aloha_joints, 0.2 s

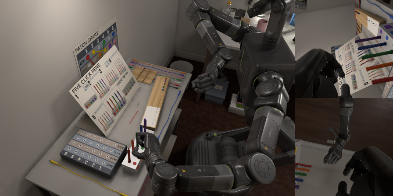R joints 120 5 -102 132 10 -62 45, 343 187 1059, 86 36 -36, -29 93 23, 4, tips 17 33 106, 18 61 108, 6 43 74, -10 40 66, -21 39 60. L joints 58 70 -35 63 -40 81 39, 547 459 993, 80 -35 -48, 32 94 -14, 5, tips 17 -32 107, 18 -62 108, 6 -43 74, -10 -40 66, -22 -39 60. Torso joints 228. Base. Camera 441 916 1695, 10 -71 -70, -99 -14 0
[1.006, 1.218, -0.607, 1.097, -0.692, 1.413, 0.679, 0.05, 0.017, -0.032, 0.107, 0.018, -0.062, 0.108, 0.006, -0.043, 0.074, -0.010, -0.040, 0.066, -0.022, -0.039, 0.060, 2.090, 0.091, -1.778, 2.299, 0.180, -1.076, 0.782, 0.04, 0.017, 0.033, 0.106, 0.018, 0.061, 0.108, 0.006, 0.043, 0.074, -0.010, 0.040, 0.066, -0.021, 0.039, 0.060, 0.228, 0.000, 0.000, 0.000]

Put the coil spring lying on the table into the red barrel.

[0.993, 1.182, -0.586, 1.104, -0.658, 1.342, 0.681, 0.05, 0.018, -0.033, 0.107, 0.018, -0.062, 0.108, 0.006, -0.044, 0.073, -0.010, -0.040, 0.066, -0.021, -0.039, 0.059, 2.090, 0.091, -1.778, 2.299, 0.180, -1.076, 0.782, 0.04, 0.018, 0.033, 0.107, 0.018, 0.061, 0.108, 0.006, 0.044, 0.074, -0.010, 0.040, 0.066, -0.021, 0.039, 0.060, 0.228, 0.000, 0.000, 0.000]
